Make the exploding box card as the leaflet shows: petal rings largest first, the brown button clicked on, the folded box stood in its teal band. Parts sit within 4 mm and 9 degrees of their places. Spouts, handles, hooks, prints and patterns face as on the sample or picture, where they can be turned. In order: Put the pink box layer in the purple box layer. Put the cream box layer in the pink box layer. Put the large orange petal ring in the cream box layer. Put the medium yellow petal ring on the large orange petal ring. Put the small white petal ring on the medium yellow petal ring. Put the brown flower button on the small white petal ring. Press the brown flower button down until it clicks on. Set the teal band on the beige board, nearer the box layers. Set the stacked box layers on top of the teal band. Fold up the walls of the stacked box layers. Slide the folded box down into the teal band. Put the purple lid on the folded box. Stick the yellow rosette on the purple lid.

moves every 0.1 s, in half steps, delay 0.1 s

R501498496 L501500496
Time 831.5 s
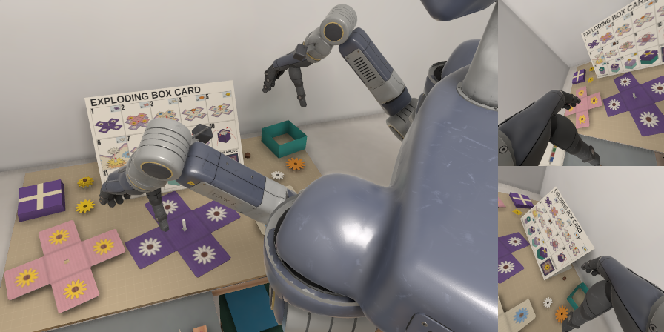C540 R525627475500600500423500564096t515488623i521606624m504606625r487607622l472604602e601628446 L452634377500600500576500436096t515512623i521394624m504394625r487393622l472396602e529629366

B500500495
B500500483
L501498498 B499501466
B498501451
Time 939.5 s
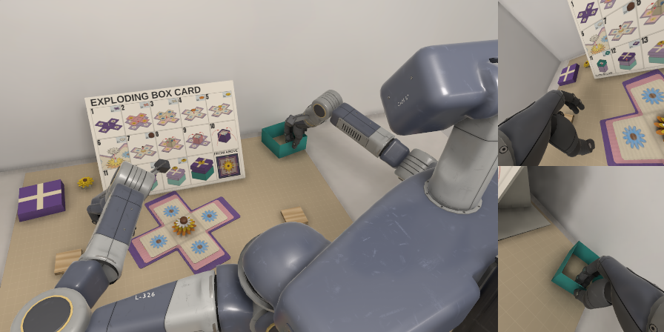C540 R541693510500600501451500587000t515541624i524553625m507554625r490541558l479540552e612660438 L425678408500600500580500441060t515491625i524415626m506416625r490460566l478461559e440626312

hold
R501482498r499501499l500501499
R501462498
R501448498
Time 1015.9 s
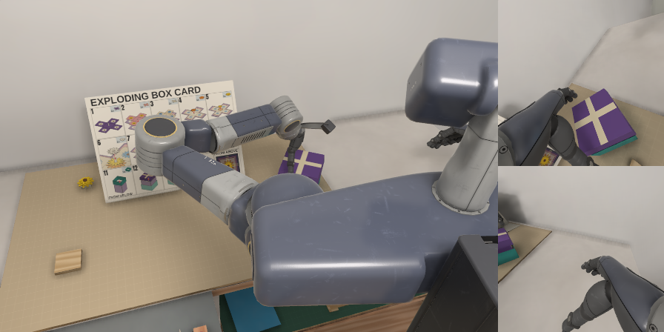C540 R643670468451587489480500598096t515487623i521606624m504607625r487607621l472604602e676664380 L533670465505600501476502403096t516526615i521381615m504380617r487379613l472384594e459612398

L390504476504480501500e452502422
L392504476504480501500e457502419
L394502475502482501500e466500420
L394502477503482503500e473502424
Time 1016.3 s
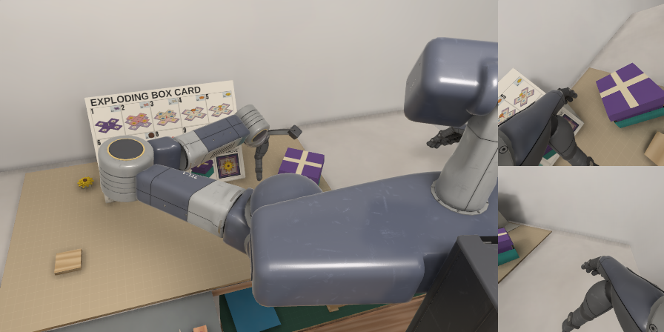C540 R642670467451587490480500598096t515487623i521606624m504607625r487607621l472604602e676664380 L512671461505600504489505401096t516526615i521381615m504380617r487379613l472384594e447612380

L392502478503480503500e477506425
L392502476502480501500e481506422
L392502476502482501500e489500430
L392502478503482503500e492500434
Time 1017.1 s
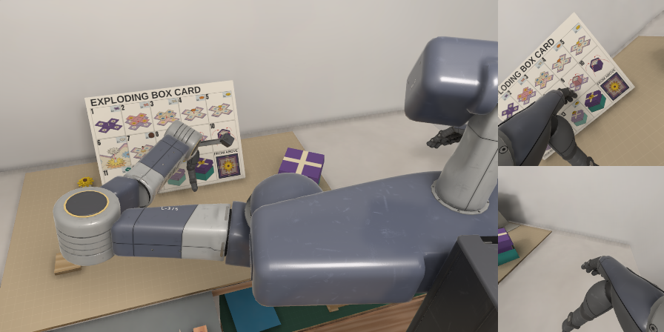C540 R642670468451587490480500598096t515487623i521606624m504607625r487607621l472604602e676664380 L461672452499600510519510402096t515526615i521381615m504380617r487379613l472384594e441613348

L392500478503482503500e503510464
L394500477503482503500e502510470
L394502477503480503500e502508479
L394502475503480503500e502508485
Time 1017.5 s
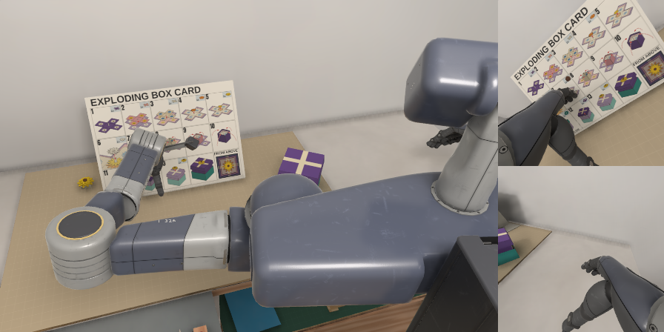C540 R642670467451587490480500598096t515487623i521606624m504607625r487607621l472604602e676664380 L440673448496599511531512406096t515526615i521381615m504380617r487379613l472384594e441615339

L394502477503480503500e501508489
L394502477503480503500e500510494
L394502477503480503500e499512502
L393500482501482504500e497516511
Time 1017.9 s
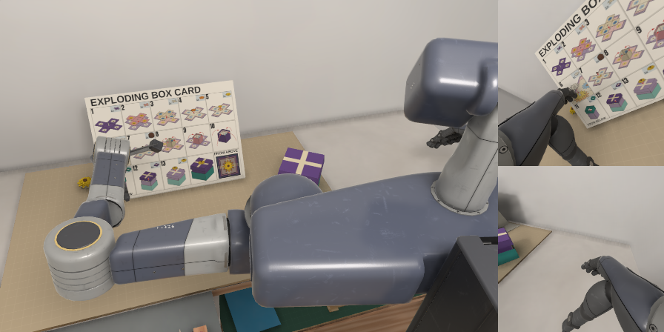C540 R642670467451587490480500598096t515487623i521606624m504607625r487607621l472604602e676664380 L414674443492599512546515413096t515526615i521381615m504380617r487379613l472384594e442617336

L394500492501482504500e495518526
L398502514503484503500e492518552
L405500539501488504500e494518574
L421498559501494504500e496520599
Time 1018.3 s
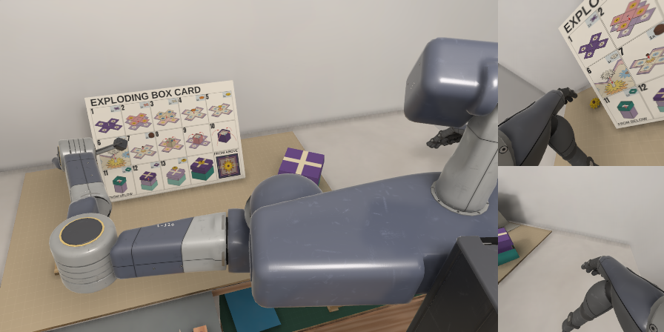C540 R642670467451587490480500598096t515487623i521606624m504607625r487607621l472604602e676664380 L390674444489599512556516419096t515526615i521381615m504380617r487379613l472384594e441621342

L439498571
L457496562
L473498545
L487496527
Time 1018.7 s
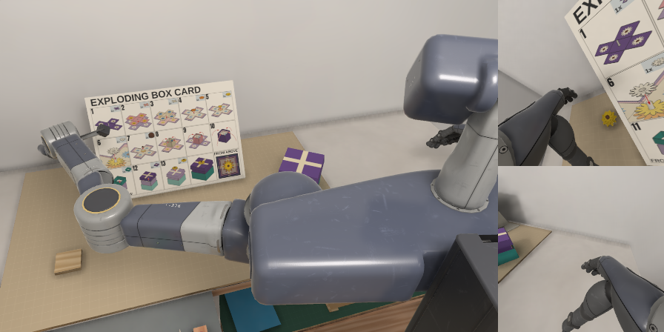C540 R642670468451587489480500598096t515487623i521606624m504607625r487607621l472604602e676664380 L378675457488599512558517420096t515526615i521381615m504380617r487379613l472384594e441625363

L495496512
L497498503
L501498502
hold
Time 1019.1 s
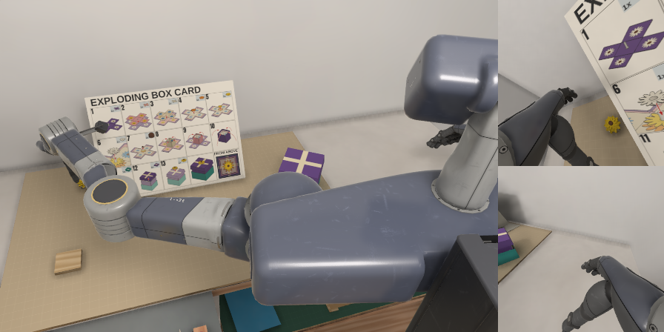C540 R642670467451587490480500598096t515487623i521606624m504607625r487607621l472604602e676664380 L376675460487598512558517420096t515526615i521381615m504380617r487379613l472384594e443626370

hold
hold
hold
hold
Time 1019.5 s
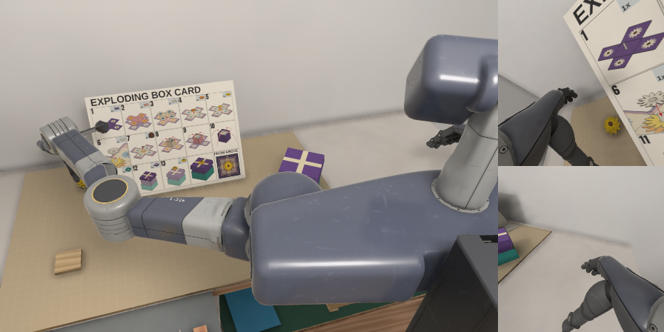C540 R642670467451587490480500598096t515487623i521606624m504607625r487607621l472604602e676664380 L376675460487598512557517420096t515526615i521381615m504380617r487379613l472384594e443626370

hold
L503496497
hold
hold
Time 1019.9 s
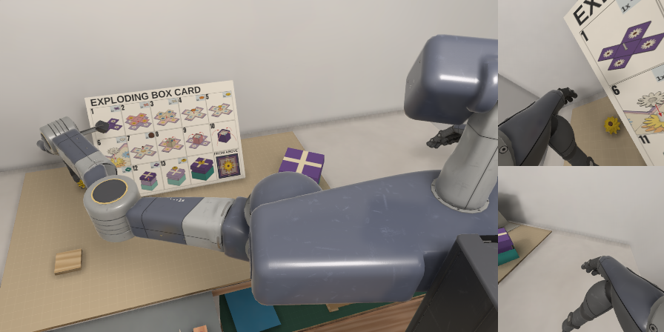C540 R642670468451587490480500598096t515487623i521606624m504607625r487607621l472604602e676664380 L376674460487598512558517420096t515526615i521381615m504380617r487379613l472384594e443626370

hold
hold
Lt500499501i499501502m500507502r500502500
Lt501495504i497506505m500533501r500523505l500507505
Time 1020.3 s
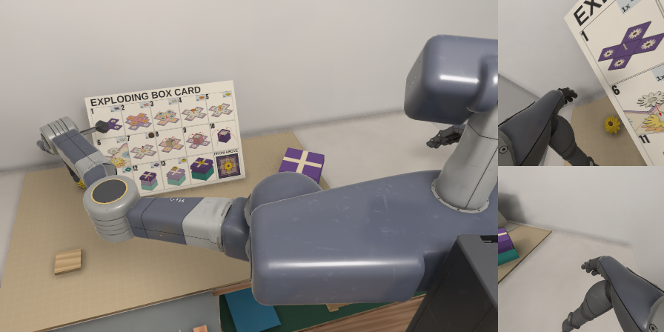C540 R642670467451587490480500598096t515487623i521606624m504607625r487607621l472604602e676664380 L376674460487598512558517420096t515526615i521381615m504380617r487379613l472384594e443626369

Lt502491506i495511507m501565481r500562494l502536513
Lt500488507i495512507m502563461r502573467l506568496
Lt500490505m503537463r503551450l506565463
Lt499494502m502511479r502517464l504535454
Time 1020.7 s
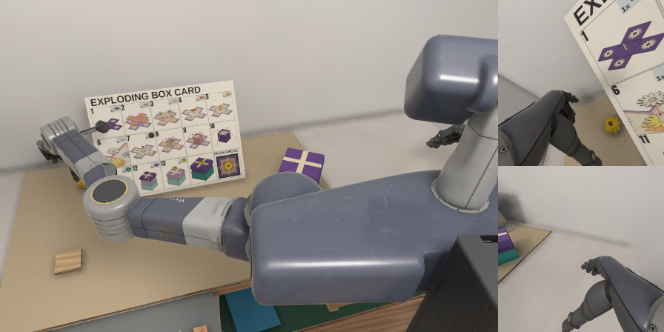C540 R642670467451587490480500598096t515487623i521606624m504607625r487607621l472604602e676664380 L376674460487598512558517420080t516516622i516391623m505451590r489452594l476442601e443626369

Lr501503484l501506472
Lt499499500m500501495r500500495l501500491
R501500498e501504504 L502498499m500501496r500500498l501500497e501498504
R501508498e501512504 L502508499t501500500r500500498e501508504
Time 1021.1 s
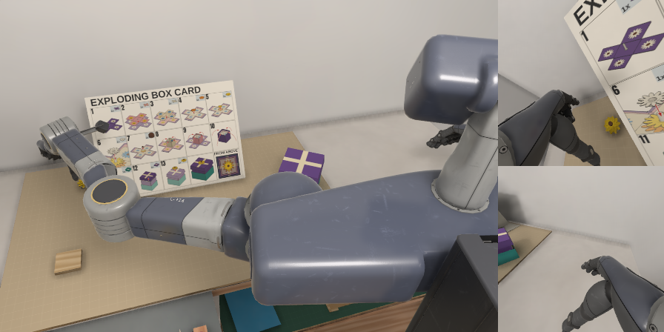C540 R642670467451587490480500598096t515487623i521606624m504607625r487607621l472604602e676664380 L376674460487598512558517420072t516512623i515396624m506456577r490460568l478461562e443626369

R501524498e501526504 L501522498t501500500l500500499e501526504
R502540499e501538502 L501538498e501540504
R502550499e498546501 L501548498e501548504
R501550498e496546499 L502550499t499500500e501548504
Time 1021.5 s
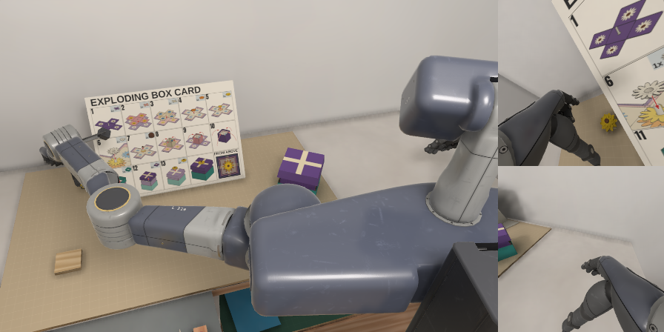C540 R642675467451587490480500598096t515487623i521606624m504607625r487607621l472604602e676669380 L376680460487598512558517420071t516512623i515396624m506456574r490460566l479461560e443631370

R501544498e498542501 L501542498e501542504
R501538498e501540502 L503536497e501540502
R501530498e504536505 L501528498e501536502
Re504520505 Le501522504
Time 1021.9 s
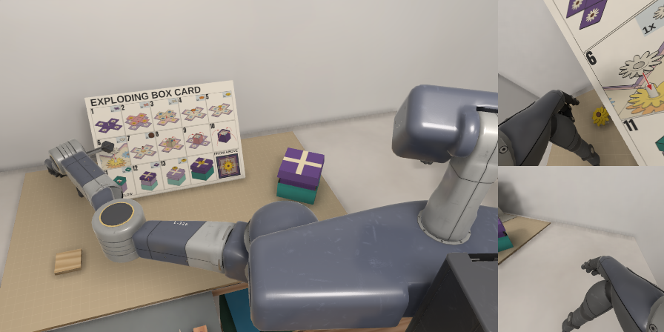C540 R642685467451587490480500598096t515487623i521606624m504607625r487607621l472604602e676679380 L376690460487598512558517420071t515512623i515396624m506456574r490460566l479461560e443640369

L501500498
hold
R501502498
hold
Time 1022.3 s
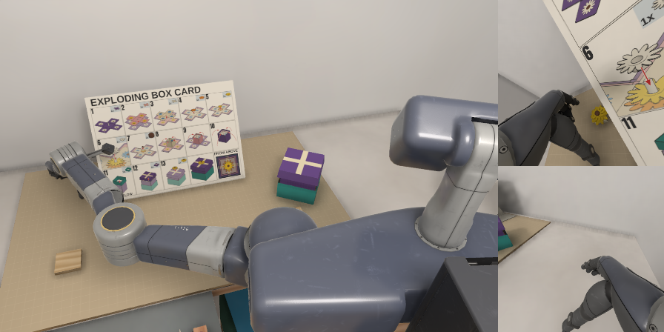C540 R642687467451587490480500598096t515487623i521606624m504607625r487607621l472604602e676682380 L376692460487598512558517420071t515512623i515396624m506456574r490460566l479461560e443643369

Lt500493502i500503501
L502498501t500485502i500512501
Lt500486501i500512501
L504500501i500511496
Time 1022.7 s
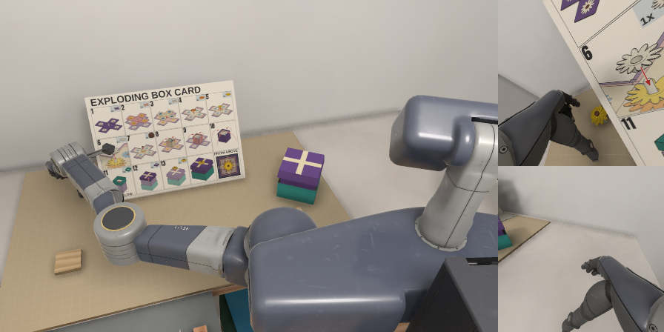C540 R642687467451587490480500598096t515487623i521606624m504607625r487607621l472604602e676682380 L376692461487598512557517420057t515503625i515405626m506456574r490460566l479461560e443643370

L505500503i500510488
L504500507t500499497i501512483
L505502509t500494493i501510487
L507502509t501489484i501510494
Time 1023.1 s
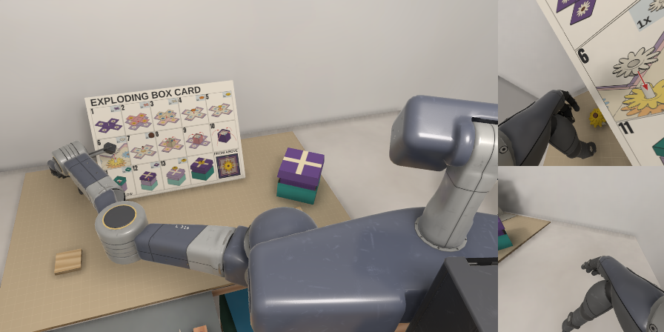C540 R642687467451587490480500598096t515487623i521606624m504607625r487607621l472604602e676682380 L377692462487598512558517420041t515495624i516421611m506456574r490460566l479461560e443643371

L507502511t500490484i501510498
L507502511t501491489
L507502511t501491496i501505500
L504500507t501489499i500504500
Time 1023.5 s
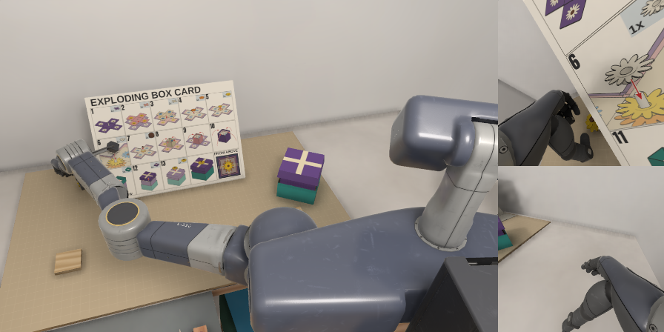C540 R642687467451587490480500598096t515487623i521606624m504607625r487607621l472604602e676682380 L378693465487598512557517420023t516482607i517432607m506456574r490460566l479461560e444644373

L504500507t500497499i501504499m500500499r500500499l500500499
L504500507t499503500i500502500m499500500r500499500
L504500505t500499500m500500501r500500501
L505500503m500500501r500500501l501500500
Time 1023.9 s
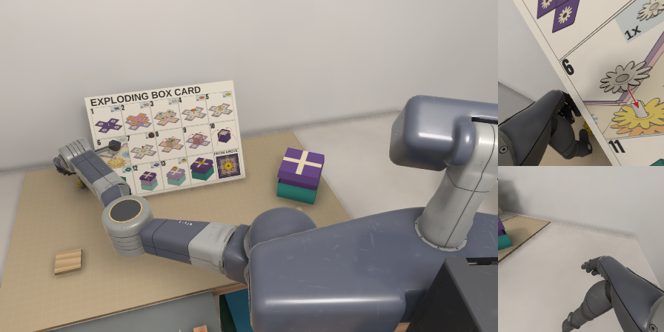C540 R642687467451587490480500598096t515487623i521606624m504607625r487607621l472604602e676682380 L379694467487598512558517420017t516477606i518435607m506457574r490459566l478461559e445644375

L504500501t501496500
L502500501t500497499i500503499m500500499r500500499
Lt501490496i502510495m500500497r500500497l500500498
Lt500499500i500501500m500500499r500500499l500500501
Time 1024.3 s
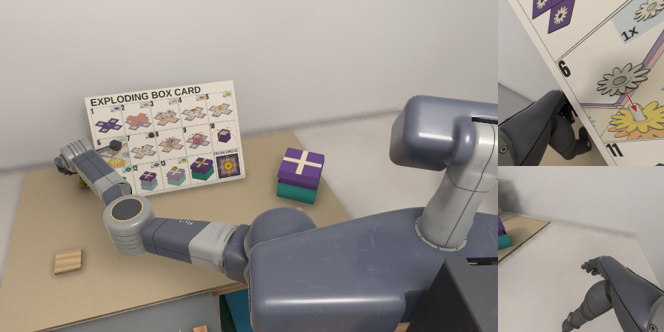C540 R642687467451587490480500598096t515487623i521606624m504607625r487607621l472604602e676682380 L379694467487598512557517420011t517472606i518437607m506457574r490460566l479461559e445644376

L504498499t500501501i499496501m500500501r500500501l500500501
Lt500503502i499494503
hold
hold
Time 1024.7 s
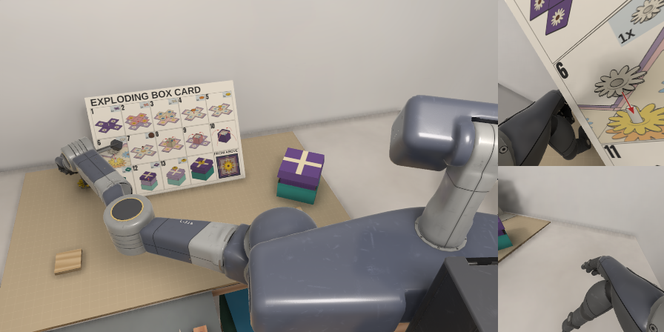C540 R642687467451587490480500598096t515487623i521606624m504607625r487607621l472604602e676682380 L379694468487598512558517420010t517471606i518435608m506457574r490460566l479461560e445644376

hold
L502498499
hold
hold
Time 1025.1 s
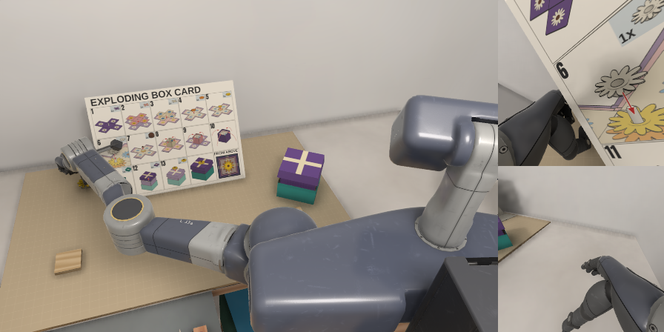C540 R642687467451587490480500598096t515487623i521606624m504607625r487607621l472604602e676682380 L379694468487598512557517420010t517471606i518435608m506457574r490460566l479461560e445644377

hold
L501508496
L499518496
L499522496
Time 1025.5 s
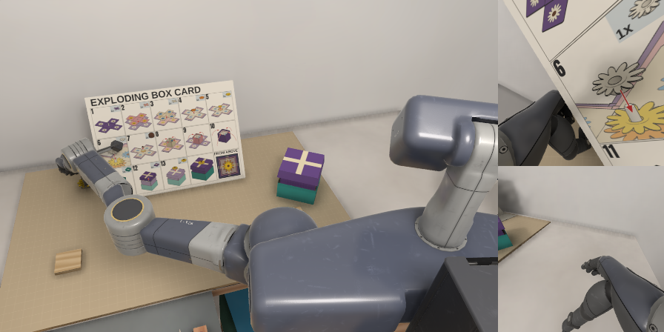C540 R642687467451587490480500598096t515487623i521606624m504607625r487607621l472604602e676682380 L379696468487598512558517420010t517471606i518435608m506457574r490460566l479461560e445645377

L501518498
L501510498
hold
hold
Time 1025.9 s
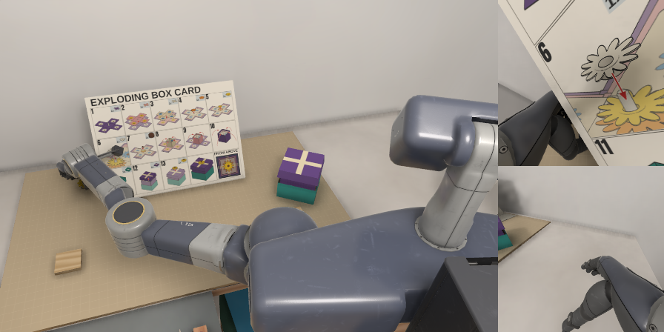C540 R642687467451587490480500598096t515487623i521606624m504607625r487607621l472604602e676682380 L379699468487598512558517420010t518471606i518435608m506457574r490460566l479461560e446647377

Lt500496501i500505500
hold
Lt500496500i501506499
Lt500497500i501506500
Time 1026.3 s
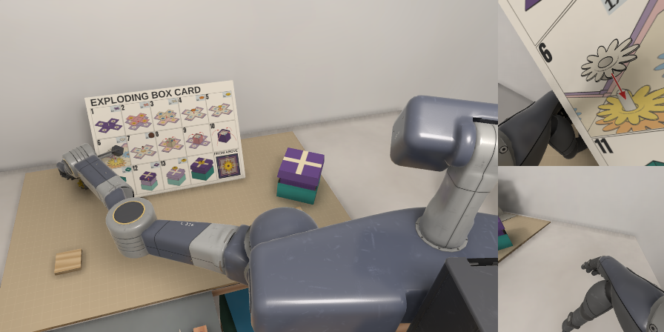C540 R642687467451587490480500598096t515487623i521606624m504607625r487607621l472604602e676682380 L379699467487598512558517420006t517469607i518438608m506457574r490460566l479461560e446647377

Lt500498500i501505500
Lt500498500i500501500
Lt500498500i500499499
Lt500497500
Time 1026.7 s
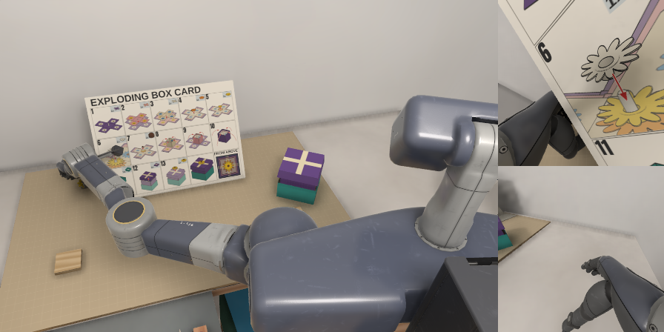C540 R642687467451587490480500598096t515487623i521606624m504607625r487607621l472604602e676682380 L379699468487598512558517420000t517465606i519442608m506457574r490460566l479461560e446647377

Lt500497501
Lt500497500
Lt500500499i500502499r500500499
Lt501499498i501505498m500500497r500500497l500500497
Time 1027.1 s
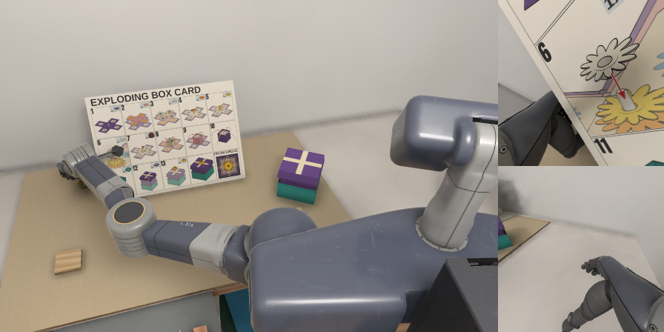C540 R642687467451587490480500598096t515487623i521606624m504607625r487607621l472604602e676682380 L379699467487598512558517420000t517463606i519441608m506457574r490460566l479461560e446647377

Ll501500497
Lt500497499m500500497r500500497
Lt500497499m500500497r500500497l501499497
Lm500500497r500500497
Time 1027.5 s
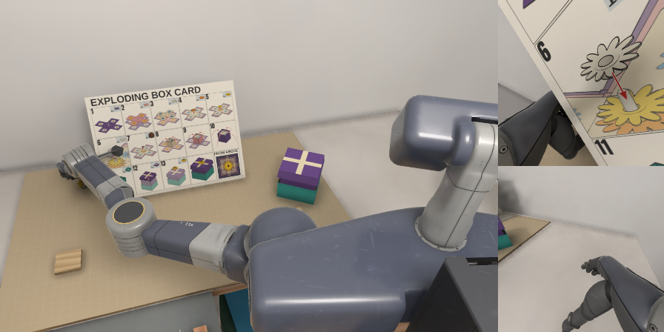C540 R642687467451587490480500598096t515487623i521606624m504607625r487607621l472604602e676682380 L379699468487598512558517420000t518464606i519442608m506457571r490460563l479461557e446647377

Lm500500497r500500497l500500498
L501496498m500500497r500499497l500500498
L501482498
L502462493m500499498l500499499
